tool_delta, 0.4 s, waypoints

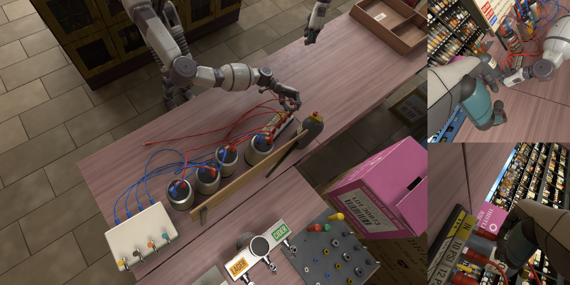R 474 1080 665, 22 13 -97, 98 -2 22, 0, tips 22 48 133, 28 65 135, 9 55 80. L 495 861 943, 0 100 0, 11 0 99, 11, tips 24 -36 133, 26 -80 135, 9 -55 93. Base. Camera 1184, 4 91 40, 100 -4 0

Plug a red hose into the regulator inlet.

R499500473500500500513t502487501i498516501m499500510 L500500501500500500499t500500500i500500500m499500499 B500500500
